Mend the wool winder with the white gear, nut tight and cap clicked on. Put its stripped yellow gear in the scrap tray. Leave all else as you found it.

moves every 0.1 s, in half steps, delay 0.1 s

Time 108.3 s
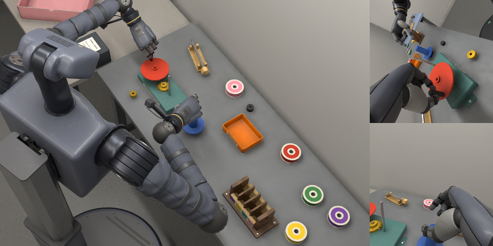C558 R497898521500577564580462546021t515521624i515572625m506543574r490540566l478539559e514880406 L462909586535594505462509592002t516464624i517440626m506455563r490457556l478458551e379860558

L494486500502490500500
L496484500500490498500
L496484500500490498500
L496484500500492500500
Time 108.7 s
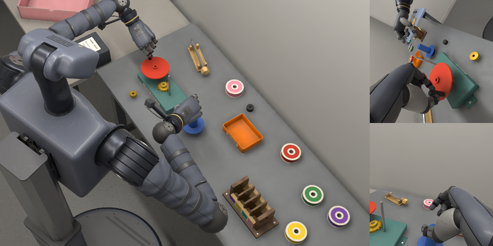C558 R497898521500577564580462546021t515521624i515572625m506543574r490540566l478539559e514880406 L461907585535594507456509589002t516464624i516440625m507455563r490457556l478458551e375861558

L496486500500492500500
L496486498500490500500
L496486498500490500500
L496486498500492498500
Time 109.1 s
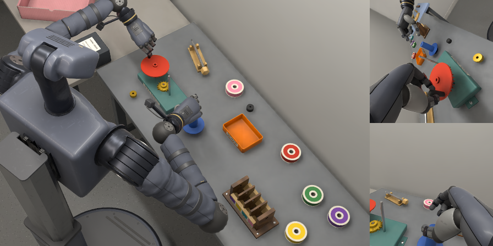C558 R497898521500577564580462546021t515521624i515572625m506543574r490540566l478539559e514880406 L461904585533594510450509586002t517464624i516440625m507455563r490457556l478458551e372861558

L496486498500492498500
L496486498500492500500t501483494
L496488496500492500500t501485495i503517493
L496488496500492500500t501487496i503516494
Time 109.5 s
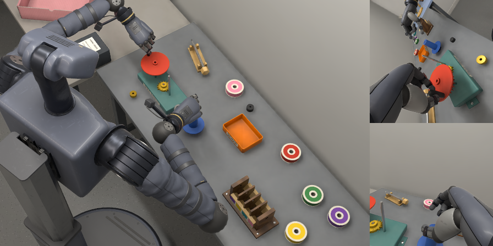C558 R497898521500577564580462546021t515521624i515572625m506543574r490540566l478539559e514880406 L460902585533594512446509583002t516464624i516440625m507455563r490457556l478458551e369861558

L498490498t502484495i503519493
L500494498498498498500t503482494i504521492
hold
hold
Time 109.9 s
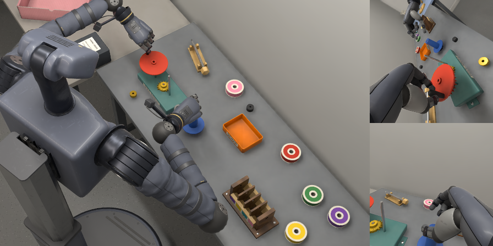C558 R497898521500577564580462546021t515521624i515572625m506543574r490540566l478539559e514880406 L459900585533593513442509581001t515464624i519440626m506455563r490457556l478458551e367861557

L498486500t504483494i499521491
L494474500
L470480508t507483494i500519492e474486506
L442496515e454488501
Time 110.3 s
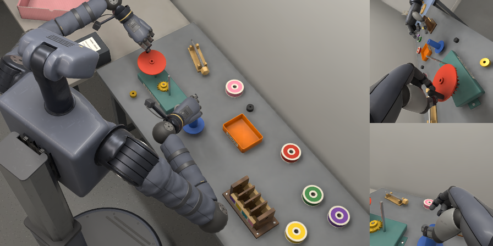C558 R497898521500577564580462546021t515521624i515572625m506543574r490540566l478539559e514880406 L459898585533593513442509581002t513465624i515440625m506455563r490457556l478458551e367860558

L420518519e440494493
L408534522
L404542524
L410546523
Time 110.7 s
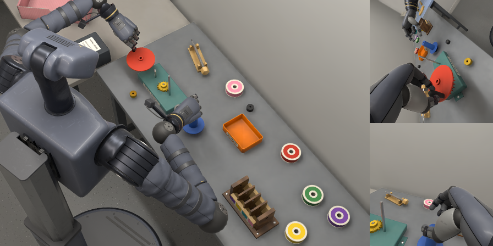C558 R496898521500577564580462546021t515521624i515572625m506543574r490540566l478539559e514880406 L443901589533593513442509581002t516465624i516440625m506455563r490457556l478458551e354859557

L428554517
L446560513
L470552508
L490536502
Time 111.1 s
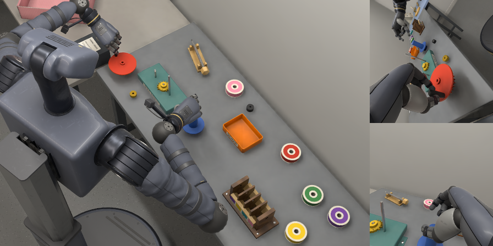C558 R496898521500577564580461546021t515521624i515572625m506543574r490540566l478539559e514880406 L426913593533593513442509581002t516465624i516440625m506455563r490457556l478458551e346860553

L500522500
L500516500
L498512504
L498512506
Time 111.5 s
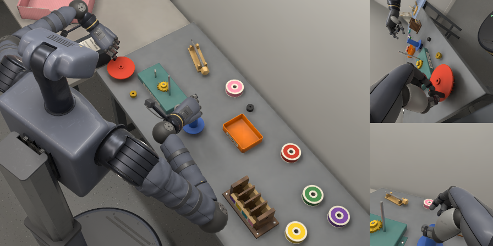C558 R497898521500577564580462546021t515521624i515572625m506543574r490540566l478539559e514880406 L425920594533593513442509581002t516465624i516440625m506455563r490457556l478458551e348863552

L498510508
L498508508t502482493
hold
L500500500t501486495i503515494
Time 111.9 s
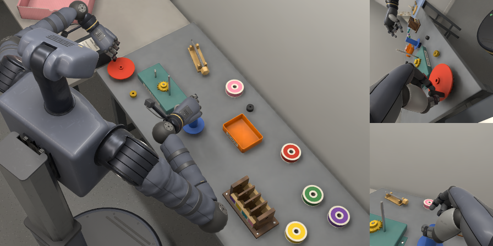C558 R497898521500577564580462546021t515521624i515572625m506543574r490540566l478539559e514880406 L425922596533593513442509581002t516465624i516441625m506455563r490457556l478458551e349863552

Lt501495499i501505499
Lt500501500i500499500
Lt500502500i499498500
L500500500t500503500i499497500
